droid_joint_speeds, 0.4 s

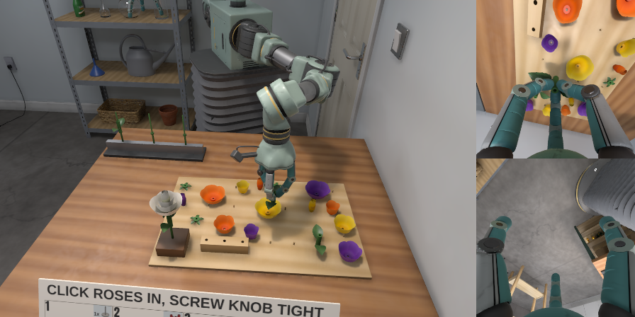R joints -1 136 8 108 -74 97 79, 348 -399 343, 0 0 -100, 0 100 0, 142, tips 0 -82 147, 71 41 147, -71 41 147. L joints 100 102 -88 70 -141 121 -146, 207 774 139, 0 8 -100, 33 -94 -7, 6, tips 0 10 146, 10 -6 146, -9 -5 146. Torso joints 313. Base. Camera 492 1307 672, -27 -76 -58, -94 34 0

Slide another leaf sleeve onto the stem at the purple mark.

[0.00, -0.01, 0.00, 0.01, 0.00, -0.01, 0.02, 0.00, 0.000, 0.000, 0.000, 0.000, 0.000, 0.000, 0.000, 0.000, 0.000, -0.18, -0.05, 0.29, 0.69, 0.00, 0.33, 0.23, 1.00, 0.000, 0.000, 0.000, 0.000, 0.000, 0.000, 0.000, 0.000, 0.000, 0.005, 0.000, 0.000, 0.000]
